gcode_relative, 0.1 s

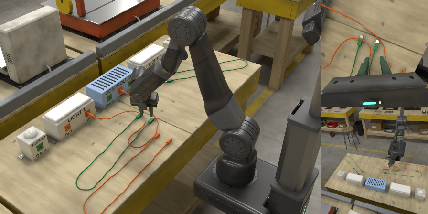R 515 -37 945, 12 -24 -96, -89 -45 0, 30. Base. Camera -352 974 1987, 49 -63 -61, -80 -60 -2

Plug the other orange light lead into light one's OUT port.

G91 G1 X-12.8 Y5.3 Z-3.2 A0.0 B0.0 C-3.8 S30.4
